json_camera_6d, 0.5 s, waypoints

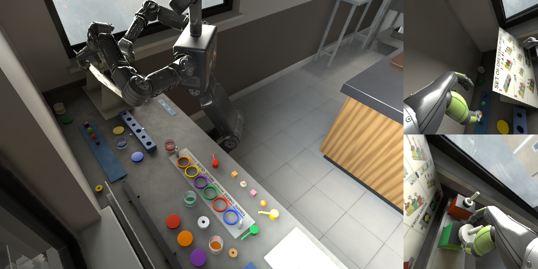R -454 -410 1505, 0 66 75, -34 -71 62, 39, tips 16 18 124, 24 72 126, 6 73 125, -10 43 56, -22 42 51. L -496 -297 1120, -1 69 73, 97 18 -15, 59, tips 15 -10 124, 24 -84 126, 7 -84 125, -10 -40 66, -21 -39 59. Base. Camera 962, 1 -68 -73
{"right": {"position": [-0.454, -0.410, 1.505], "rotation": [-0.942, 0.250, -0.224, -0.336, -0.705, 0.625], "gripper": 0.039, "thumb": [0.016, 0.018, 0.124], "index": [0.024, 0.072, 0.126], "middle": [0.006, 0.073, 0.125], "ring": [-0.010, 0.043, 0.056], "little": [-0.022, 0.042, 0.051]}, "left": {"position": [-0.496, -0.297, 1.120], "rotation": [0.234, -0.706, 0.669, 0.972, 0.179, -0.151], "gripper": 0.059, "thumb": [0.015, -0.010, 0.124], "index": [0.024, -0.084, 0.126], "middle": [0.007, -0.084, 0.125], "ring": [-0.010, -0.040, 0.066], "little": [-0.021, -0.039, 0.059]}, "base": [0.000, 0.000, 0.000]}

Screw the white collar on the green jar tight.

{"right": {"position": [-0.456, -0.411, 1.505], "rotation": [-0.938, 0.260, -0.231, -0.348, -0.705, 0.618], "gripper": 0.059, "thumb": [0.014, 0.007, 0.124], "index": [0.024, 0.087, 0.126], "middle": [0.006, 0.085, 0.125], "ring": [-0.010, 0.041, 0.060], "little": [-0.022, 0.041, 0.055]}, "left": {"position": [-0.496, -0.297, 1.120], "rotation": [0.234, -0.706, 0.669, 0.972, 0.179, -0.151], "gripper": 0.059, "thumb": [0.015, -0.010, 0.124], "index": [0.024, -0.085, 0.126], "middle": [0.007, -0.084, 0.125], "ring": [-0.010, -0.040, 0.066], "little": [-0.022, -0.039, 0.059]}, "base": [0.000, 0.000, 0.000]}
